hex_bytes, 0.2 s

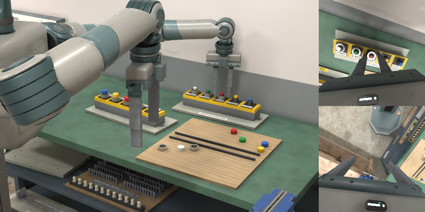R -33 509 1099, 0 100 0, 26 0 97, 128. L 240 739 1915, 0 100 1, 99 0 -16, 40. Base. Camera 820, 0 38 92, 100 0 0

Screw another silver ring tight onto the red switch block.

8008008008008008000007FB7FE8078087FD5DDA2B800800800
